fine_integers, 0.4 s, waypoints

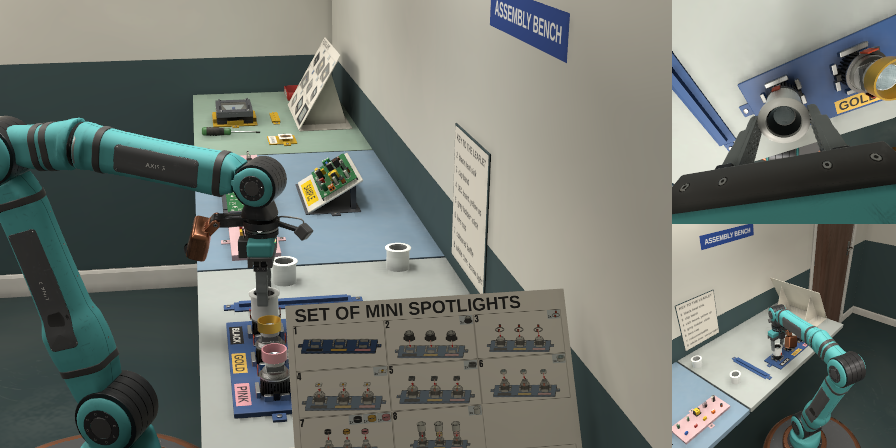R 360 -159 96, 0 -1 -100, -24 -97 0, 58. Base. Camera 118 -1952 858, 20 92 -33, 98 -21 -1
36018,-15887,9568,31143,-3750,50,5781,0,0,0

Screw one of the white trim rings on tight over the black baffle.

35987,-15888,9556,31164,-3742,80,6981,30,55,-1
